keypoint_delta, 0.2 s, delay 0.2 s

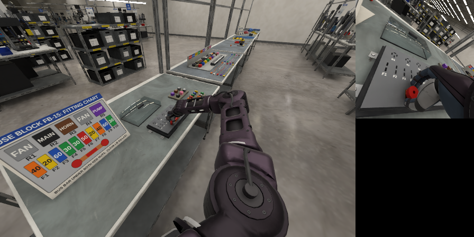R -40 536 574, 0 100 0, -48 0 88, 31, tips 13 17 105, 20 61 106, 5 61 105, -8 34 55, -18 33 49. Base. Head -49 41. Camera 589, 0 66 75, 100 0 0

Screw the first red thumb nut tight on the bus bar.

R503500500503499496499499504t499498500i500503500m500503500r500500500l500500500 B500500500
